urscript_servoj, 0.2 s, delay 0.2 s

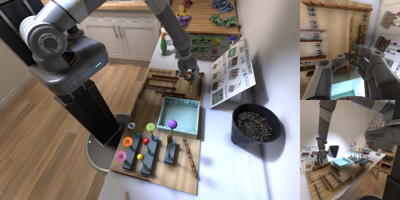R joints -80 69 -28 90 44 23 -4, 420 519 103, 24 10 -97, 89 37 26, 0, tips 0 -13 175, 30 11 178, 0 11 178, -30 11 178. Torso joints 927. Base. Camera 682 -148 835, -42 42 -80, 79 60 -10
servoj([-1.4003, 1.2042, -0.4969, 1.5710, 0.7727, 0.4035, -0.0632])
rq_move(254)
set_thumb([0.000, -0.013, 0.175])
set_index([0.030, 0.011, 0.178])
set_middle([0.000, 0.011, 0.178])
set_ring([-0.030, 0.011, 0.178])
set_torso([0.927])
set_base([0.000, 0.000, 0.0000])

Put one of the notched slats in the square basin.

servoj([-1.2685, 1.0776, -0.4613, 1.6812, 0.7216, 0.4219, -0.1977])
set_thumb([0.000, -0.005, 0.171])
set_index([0.030, 0.006, 0.176])
set_middle([0.000, 0.006, 0.176])
set_ring([-0.030, 0.006, 0.176])
set_base([0.000, 0.000, 0.0001])
